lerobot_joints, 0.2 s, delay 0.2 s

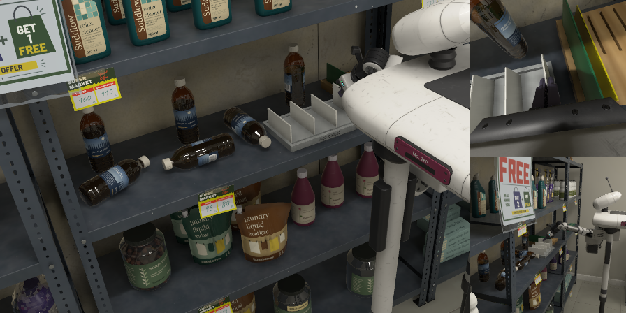R joints 87 90 -69 125 -105 73 40, 729 -164 1070, 69 0 -72, 0 -100 0, 3. Torso joints 624. Base. Camera -581 787 1881, 78 -32 -54, -44 -89 -10
{"j1.pos": 87.2, "j2.pos": 90.0, "j3.pos": -68.8, "j4.pos": 125.4, "j5.pos": -105.4, "j6.pos": 73.0, "j7.pos": 40.4, "grip.pos": 3, "t1.pos": 624.1, "forward.pos": 0.0, "left.pos": 0.0, "turn_left.pos": 0.0}

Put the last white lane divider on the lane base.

{"j1.pos": 87.4, "j2.pos": 89.1, "j3.pos": -70.1, "j4.pos": 126.0, "j5.pos": -106.9, "j6.pos": 72.4, "j7.pos": 40.7, "grip.pos": 0, "t1.pos": 624.1, "forward.pos": 0.0, "left.pos": 0.2, "turn_left.pos": 0.0}
